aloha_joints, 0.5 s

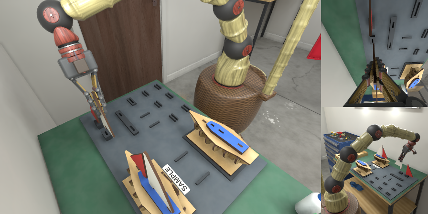R joints 6 31 15 61 24 80 -107, 733 43 973, -5 41 -91, -99 -11 0, 5. Torso joints 56. Base. Camera 765 501 1361, -36 -63 -69, -85 52 -4
[0.098, 0.534, 0.261, 1.058, 0.419, 1.392, -1.874, 0.04, 0.056, 0.000, 0.000, 0.000]

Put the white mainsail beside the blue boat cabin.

[-0.004, 0.262, 0.309, 1.291, 0.444, 1.355, -1.793, 0.00, 0.056, 0.000, 0.000, 0.000]
